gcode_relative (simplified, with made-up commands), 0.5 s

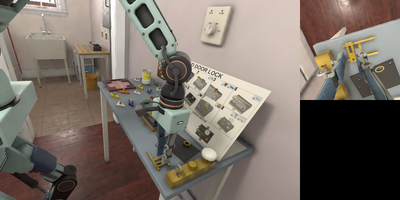R 500 -183 57, 1 -1 -100, -12 99 -1, 24. Base. Camera 308 -491 429, 34 82 -46, 94 -34 9

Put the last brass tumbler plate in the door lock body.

G91 G1 X-7.5 Y1.6 Z-24.7 A0.7 B0.4 C1.5 S28.1
